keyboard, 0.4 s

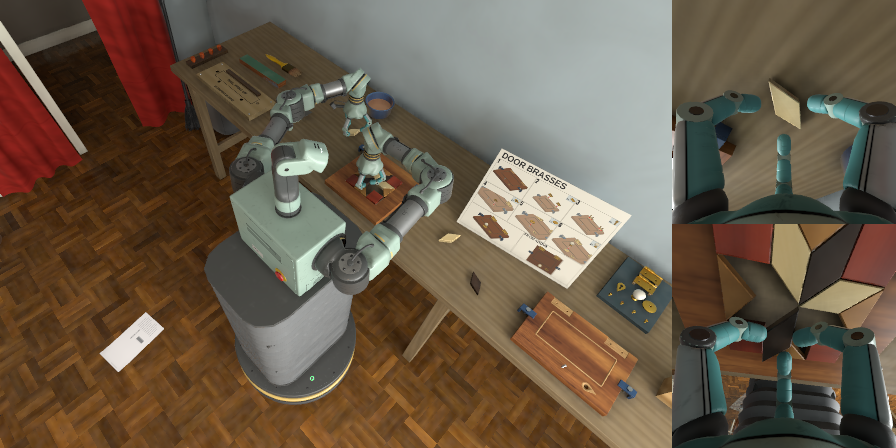R 164 1135 962, -2 100 1, 40 2 -91, 30, tips 0 -29 133, 17 10 132, -17 10 132. L 121 1147 1265, 0 100 0, -43 0 90, 57, tips 0 37 139, 32 -18 138, -32 -18 138. Base. Camera 1995, 4 83 56, 100 -4 0

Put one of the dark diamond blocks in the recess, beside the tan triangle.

R> a1 f8 s1 e1 x15
